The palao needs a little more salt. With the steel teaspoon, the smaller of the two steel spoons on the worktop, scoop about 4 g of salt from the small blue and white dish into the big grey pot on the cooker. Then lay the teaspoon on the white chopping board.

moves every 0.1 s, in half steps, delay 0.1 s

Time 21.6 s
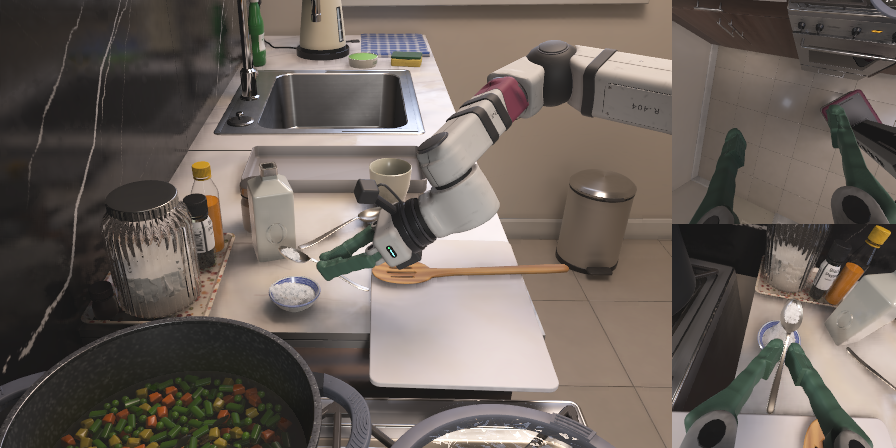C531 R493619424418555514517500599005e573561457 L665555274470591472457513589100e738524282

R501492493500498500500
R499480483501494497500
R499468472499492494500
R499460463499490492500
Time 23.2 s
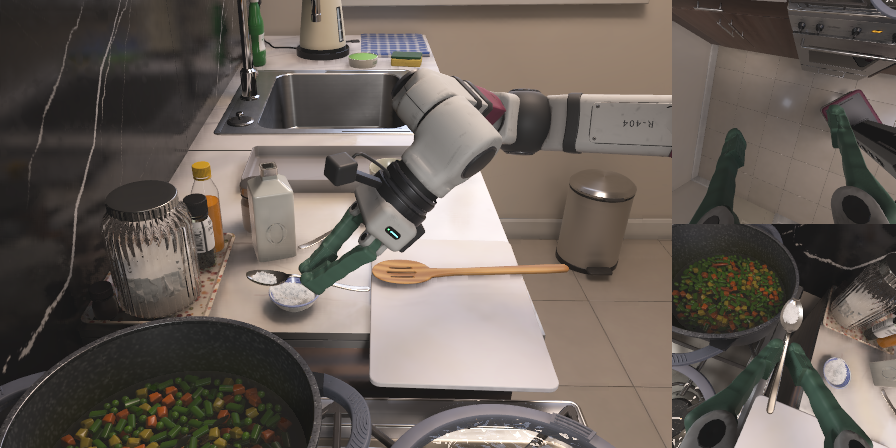C531 R489597383429570491487499599005e559574437 L665555274470591472457513589100e738524282

R496486432497490493500
R498488446489492490500
R498490460480496485500
R497492473475500483500
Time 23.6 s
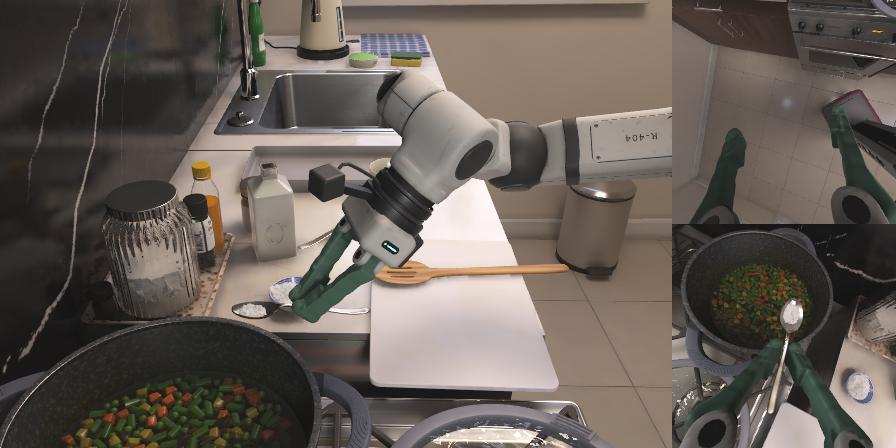C531 R488594368435574483479504598005e554578423 L665555274470591472457513589100e738524282

R499494478472502482500
R498494481471504480500
R498494481471504480500
R499492478471502480500
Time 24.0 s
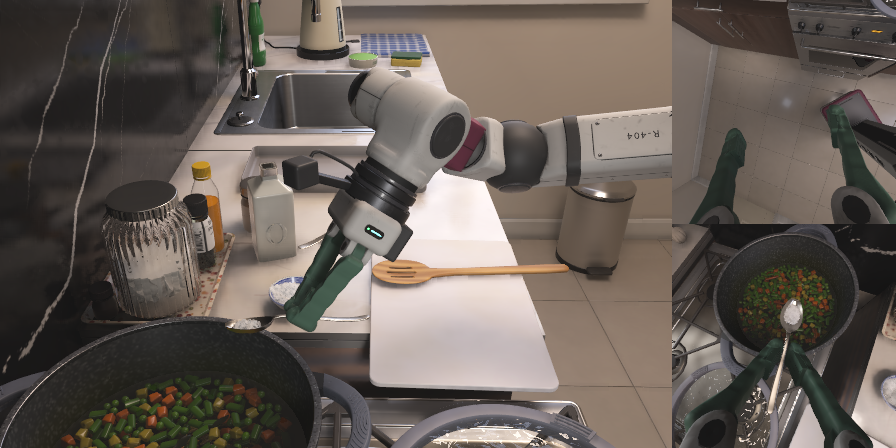C531 R488592363446578468482527595005e552576420 L665555274470591472457513589100e738524282

R498492481471502480500
R498494481471504480500
R497494484470504482500
R499496487471504484500
